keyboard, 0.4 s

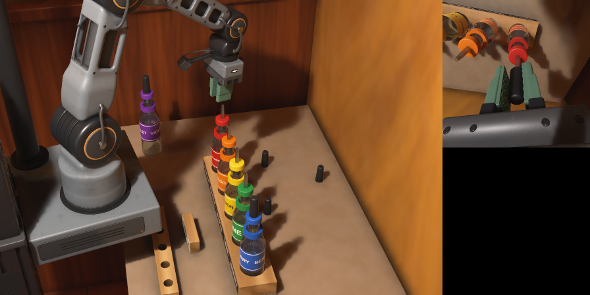R -2 891 1315, -8 99 -6, -52 1 86, 19. Base. Camera 1178, 0 63 78, 100 0 0

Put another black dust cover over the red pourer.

> f31 w1 x4
